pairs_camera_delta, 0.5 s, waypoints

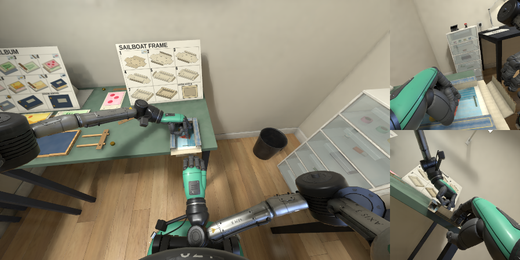R -25 137 509, -8 -23 97, -5 -97 -23, 23, tips 15 28 124, 21 65 125, 4 66 125, -12 67 122, -27 68 110. L -38 26 588, 44 77 46, -88 47 6, 0, tips 21 -44 80, 17 -47 124, 6 -44 74, -10 -40 66, -22 -39 60. Base. Head 1 41. Camera 490, 0 -63 -77

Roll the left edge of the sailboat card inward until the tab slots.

R: position x=+0 y=-10 z=+9 rotation rx=+1.4 ry=-0.5 rz=-0.7 grip=-1 thumb thumb_x=-1 thumb_y=-1 thumb_z=+0 index index_x=+0 index_y=+0 index_z=+0 middle middle_x=+0 middle_y=-1 middle_z=+0 ring ring_x=+0 ring_y=+0 ring_z=+0 little little_x=+0 little_y=+0 little_z=+0 | L: position x=-1 y=+12 z=+15 rotation rx=+0.0 ry=-0.6 rz=-0.8 thumb thumb_x=+0 thumb_y=+0 thumb_z=+0 index index_x=+0 index_y=-1 index_z=+1 middle middle_x=+0 middle_y=+0 middle_z=+0 ring ring_x=+0 ring_y=+0 ring_z=+0 little little_x=+0 little_y=+0 little_z=-1 | base forward=+0 left=+0 turn_left=+0.0 | head pan=+0.1 tilt=+0.0
